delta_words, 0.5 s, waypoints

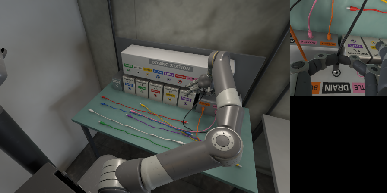R 345 586 710, 5 95 31, -94 -6 32, 0, tips 0 -13 160, 30 94 177, 0 7 162, -30 103 174. Base. Camera 1648, -1 65 76, 100 2 0

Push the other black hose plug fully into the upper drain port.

R right 3 down 2 away 17 tipnear 3 ccw 1t500513491i500500500m500481488r500505496 B500500500
